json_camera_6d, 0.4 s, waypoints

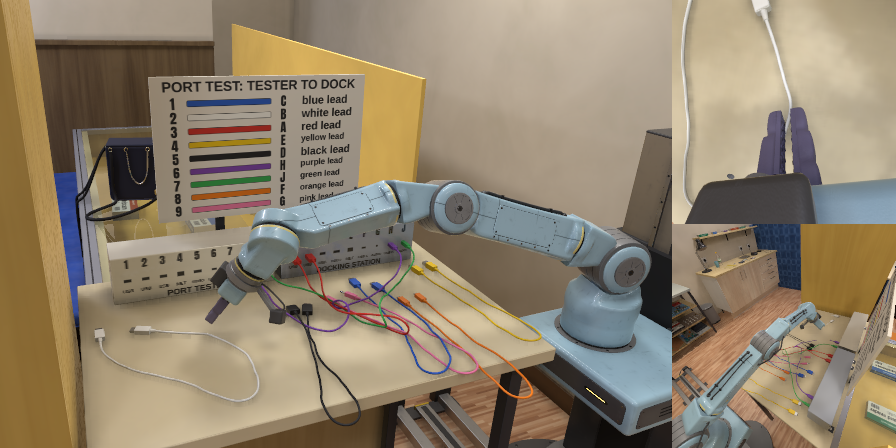R -220 163 1046, -61 73 30, 10 -31 95, 6. Base. Camera 599, 5 -93 -38
{"arm": {"position": [-0.220, 0.163, 1.046], "rotation": [-0.788, -0.605, -0.117, 0.098, -0.310, 0.946], "gripper": 0.006}, "base": [0.000, 0.000, 0.000]}

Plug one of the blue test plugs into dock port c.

{"arm": {"position": [-0.240, 0.189, 1.061], "rotation": [-0.791, -0.589, -0.164, 0.032, -0.309, 0.951], "gripper": 0.000}, "base": [0.000, 0.000, 0.000]}
